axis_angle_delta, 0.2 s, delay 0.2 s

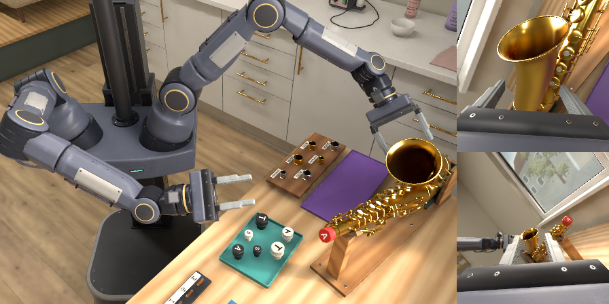R 468 371 278, 4 97 22, 83 9 -55, 42. L 272 799 234, 65 42 -63, -17 -73 -66, 99. Camera 1093 316 927, -76 2 -65, 2 100 0

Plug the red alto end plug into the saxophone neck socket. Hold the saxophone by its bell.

right position: 0.0 0.0 0.0; rotation: -0.89 0.00 0.46 0.1
left position: -3.3 -2.2 3.2; rotation: -0.86 0.15 -0.49 0.3
